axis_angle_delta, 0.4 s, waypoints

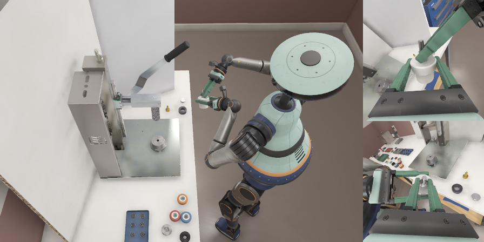R 453 -6 1066, -6 88 -48, 88 -18 -45, 20. L 451 5 1037, 87 0 -49, -15 -95 -28, 60. Camera -199 903 2372, 39 -43 -81, -73 -68 2

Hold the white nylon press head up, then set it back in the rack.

right position: -0.2 0.1 -0.3; rotation: -0.41 0.34 -0.85 9.0; gripper: 0.0
left position: 0.0 -0.1 0.2; rotation: -0.63 -0.70 0.34 0.2; gripper: 5.0
